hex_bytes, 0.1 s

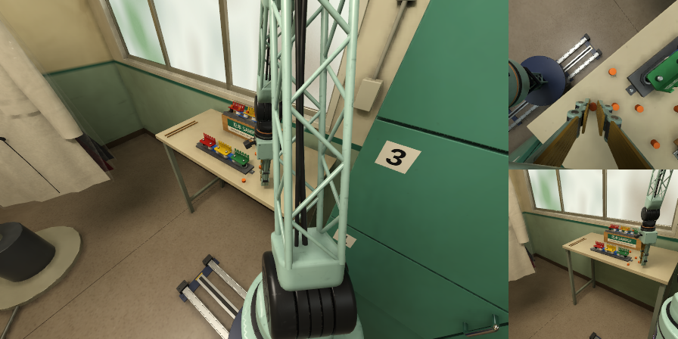R 45 617 605, 0 100 1, -7 -1 100, 17. Base. Camera 665, 0 68 74, 100 0 0

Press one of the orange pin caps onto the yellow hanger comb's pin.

89187E73581180372FF48800800800
